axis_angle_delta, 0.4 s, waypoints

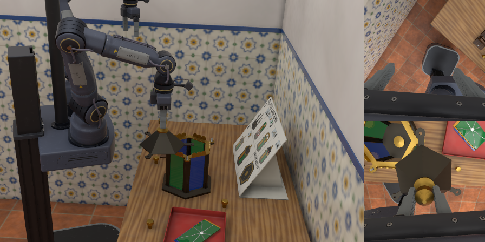R 297 -372 329, 0 0 -100, -24 -97 0, 31. L 340 348 472, 0 0 -100, 22 -98 0, 110. Camera -126 -1804 1040, 30 86 -43, 95 -31 4

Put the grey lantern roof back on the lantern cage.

right position: 9.2 5.4 0.4; rotation: 0.00 -0.02 1.00 15.7; gripper: 2.2
left position: 0.1 0.0 0.0; rotation: -0.85 0.46 -0.27 0.1
